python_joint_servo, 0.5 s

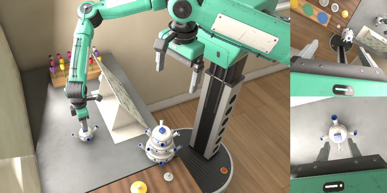R joints 75 39 -108 80 82 -61 -117, 627 -269 911, 0 1 -100, 31 95 1, 50. L joints 116 40 -89 100 -67 103 -117, 541 179 1419, 1 -1 -100, 0 -100 1, 110. Torso joints 833. Base. Camera 980 517 1862, -50 -52 -69, -73 68 2
right.servo_j([1.304, 0.679, -1.877, 1.400, 1.431, -1.064, -2.038])
right.gripper.move(0.050)
left.servo_j([2.031, 0.698, -1.555, 1.749, -1.166, 1.798, -2.040])
left.gripper.move(0.110)
torso.move(0.833)
base.move(0.000, 0.000, 0.000)

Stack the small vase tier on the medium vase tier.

right.servo_j([1.269, 0.662, -1.876, 1.360, 1.421, -1.039, -2.051])
